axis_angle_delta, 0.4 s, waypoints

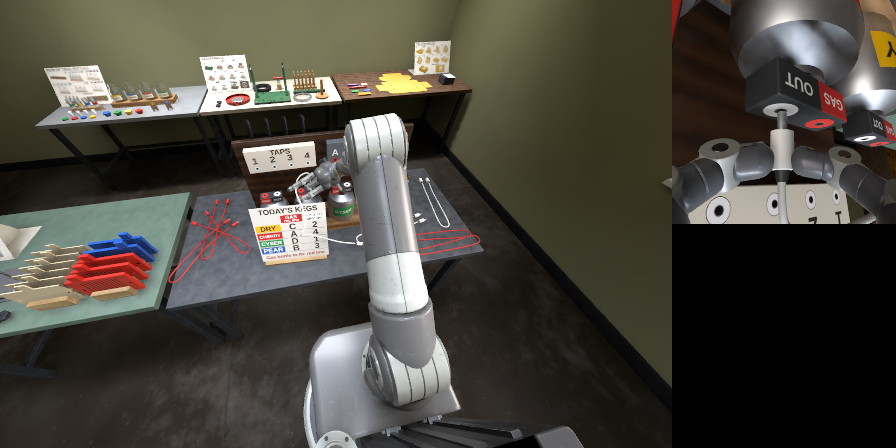R 796 98 1014, 49 55 -68, -69 72 9, 11, tips 0 -19 158, 30 111 168, 0 15 159, -30 112 167. Base. Camera 16 142 1667, 62 -12 -77, -19 -98 0

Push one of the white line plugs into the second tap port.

position: 0.0 0.1 2.8; rotation: -0.66 0.69 -0.31 0.1; gripper: 0.0; thumb: 0.0 1.6 -0.9; index: 0.0 -1.3 0.7; middle: 0.0 -2.3 -1.4; ring: 0.0 -1.3 0.8
base: 0.0 0.0 0.0
